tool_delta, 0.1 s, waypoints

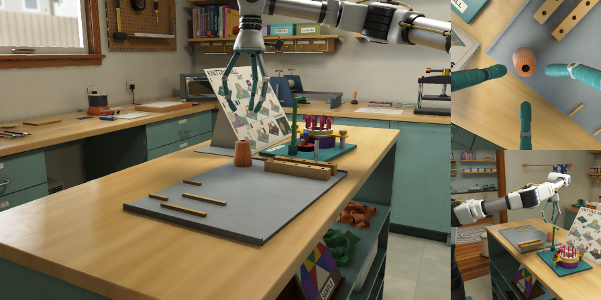R 58 142 1117, -4 100 -7, -35 -8 -94, 55, tips 0 -34 199, 30 17 200, -30 17 200. Camera 311, 0 23 97, 100 1 0

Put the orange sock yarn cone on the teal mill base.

R493506561508502495499t500500500i500500500m500500500
